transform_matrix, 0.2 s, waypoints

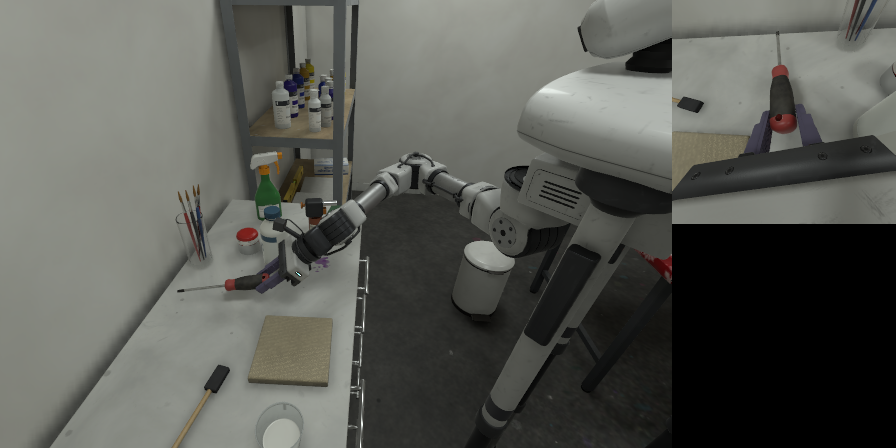R 603 415 919, 41 67 -62, 87 -49 5, 33. Camera 55 643 1463, 64 -53 -56, -63 -78 1
matrix: 0.272 0.872 0.407 0.603 0.561 -0.487 0.669 0.415 0.782 0.046 -0.622 0.919; gripper: 0.033

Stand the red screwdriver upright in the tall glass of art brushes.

matrix: 0.196 0.885 0.422 0.610 0.614 -0.446 0.651 0.416 0.764 0.132 -0.631 0.975; gripper: 0.000
